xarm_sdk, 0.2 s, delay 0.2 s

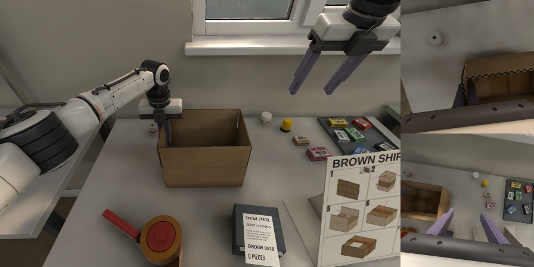R 571 -281 343, 26 1 -97, 2 -100 -1, 80. L 626 120 99, 0 0 -100, 1 -100 0, 3. Base. Head 0 43. Camera 153 0 576, 73 0 -68, 0 -100 0
right.set_servo_cartesian([570.6, -281.2, 342.8, -179.7, -15.2, 0.8])
right.set_gripper_position(534)
left.set_servo_cartesian([625.7, 120.1, 99.2, 179.8, -0.1, 0.8])
left.set_gripper_position(21)
base.move(0.0, 0.0, 0.0)
head.move(-0.1, 42.9)

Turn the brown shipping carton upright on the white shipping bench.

right.set_servo_cartesian([570.6, -281.2, 342.9, -179.7, -15.1, 0.8])
left.set_servo_cartesian([625.6, 120.1, 99.3, 179.8, -0.1, 0.9])
left.set_gripper_position(266)
